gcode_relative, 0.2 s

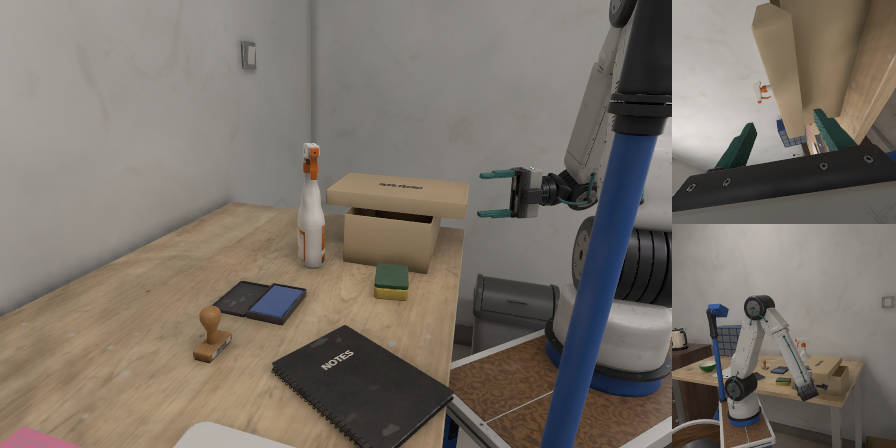R 586 -86 148, 37 93 -7, -4 -6 -100, 80. Camera -82 641 402, 84 -43 -34, -45 -89 2

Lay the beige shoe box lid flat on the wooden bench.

G91 G1 X12.6 Y0.4 Z-9.2 A2.4 B-1.7 C-1.9 S80.0
